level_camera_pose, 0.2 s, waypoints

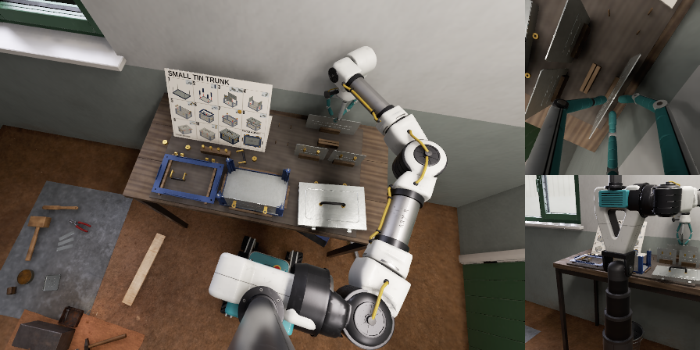R 303 916 617, 1 100 0, 20 0 98, 27, tips 0 -20 199, 17 10 200, -17 10 199. Base. Camera 1049, 0 93 36, 100 0 0
R576729404501600500520500598027t500500500i500500500m500500500 B500500500

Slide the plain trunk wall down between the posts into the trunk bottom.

R576737404501600500520500598026 B500501500
